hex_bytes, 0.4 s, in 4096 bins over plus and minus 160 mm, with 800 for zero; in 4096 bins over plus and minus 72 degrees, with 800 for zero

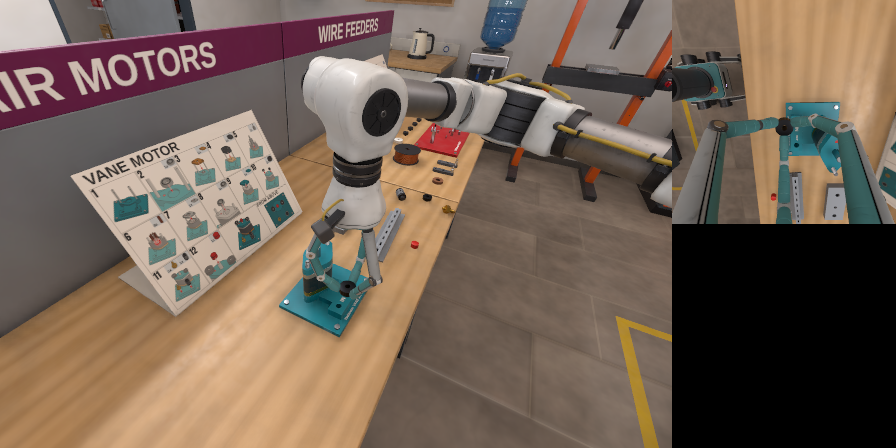R 34 391 344, 1 100 -1, -51 1 86, 21, tips 0 -16 197, 14 9 198, -15 9 198. Base. Camera 1377, 2 61 79, 100 -4 0

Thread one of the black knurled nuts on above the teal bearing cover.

7E9B6D75A7F68043C9DB9800800800800800800800800800800800800
